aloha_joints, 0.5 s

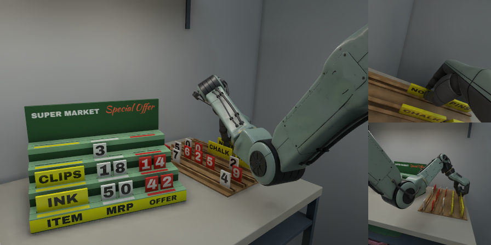R joints -1 31 84 -40 -97 73, 729 -115 58, 17 -4 -98, 17 -98 7, 0, tips 20 45 148, 23 64 150, 8 52 86, -14 48 76. Torso joints 633. Base. Camera -169 424 416, 90 -35 -27, -36 -93 3
[-0.023, 0.548, 1.463, -0.691, -1.684, 1.278, 0.00, 0.020, 0.045, 0.148, 0.023, 0.064, 0.150, 0.008, 0.052, 0.086, -0.014, 0.048, 0.076, 0.633, 0.000, 0.000, 0.000]

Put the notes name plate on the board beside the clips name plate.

[-0.099, 0.547, 1.683, -0.709, -1.815, 1.095, 0.00, 0.022, 0.058, 0.144, 0.025, 0.049, 0.144, 0.008, 0.052, 0.078, -0.014, 0.049, 0.070, 0.633, 0.000, 0.000, 0.000]
